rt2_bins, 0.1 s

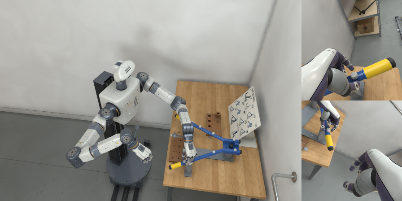R 439 -319 1082, 0 0 -100, 99 15 0, 17, tips 15 24 125, 15 69 125, 6 43 74, -10 40 66, -21 39 59. L 630 -136 961, -12 -23 -97, -79 61 -4, 16, tips 15 -25 124, 15 -69 125, 6 -43 72, -10 -41 64, -22 -40 56. Base. Camera 949 -1024 2425, -39 60 -70, 85 52 -3

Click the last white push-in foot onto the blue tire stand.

0 127 140 122 129 130 128 208 128 128 128 128 128 128 128 128 128 128 128 128 128 128 128 127 130 137 128 128 128 213 128 128 128 128 128 128 128 128 128 128 128 128 128 128 128 128 128 128
